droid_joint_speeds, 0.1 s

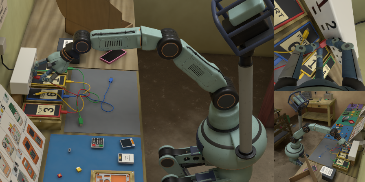R joints -2 29 54 -2 41 63, 785 22 115, 67 1 -74, 37 -87 33, 16, tips 0 -8 146, 24 15 145, -9 6 146. Torso joints 20. Base. Camera 556 1529 1227, -9 -79 -61, -99 5 9

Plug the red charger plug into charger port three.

[0.00, -0.02, 0.03, -0.01, -0.03, 0.01, 1.00, 0.000, 0.012, -0.006, -0.012, -0.009, -0.005, 0.016, -0.009, -0.010, 0.000, 0.000, 0.000, 0.00]
